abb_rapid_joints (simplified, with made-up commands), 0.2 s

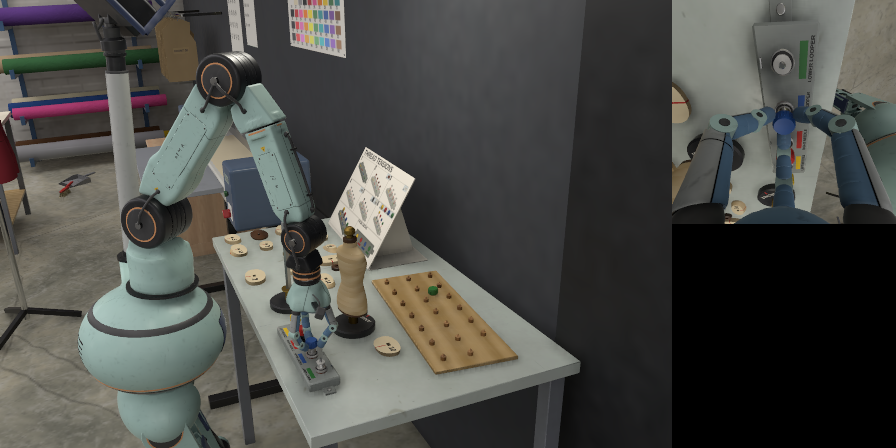R joints 42 27 132 8 19 163, 264 -244 60, 0 0 -100, -84 54 0, 24, tips 0 -20 146, 17 10 146, -17 10 147. Torso joints 322. Base. Camera -75 -1384 782, 32 88 -35, 93 -35 -5
MoveAbsJ [42.1,26.5,132.0,8.2,18.7,162.8], v10, fine, tool0;
g_MoveTo 23.9;
Set_thumb [0.0,-19.9,146.3];
Set_index [17.4,10.2,146.3];
Set_middle [-17.2,9.7,146.9];
Set_torso [321.5];
Set_base [0.0,0.0,0.0];

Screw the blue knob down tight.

MoveAbsJ [42.1,26.5,132.0,8.2,18.8,154.3], v10, fine, tool0;
g_MoveTo 28.7;
Set_thumb [0.0,-22.1,146.4];
Set_index [19.5,11.7,146.4];
Set_middle [-19.6,11.3,146.8];
Set_base [0.2,0.0,0.0];
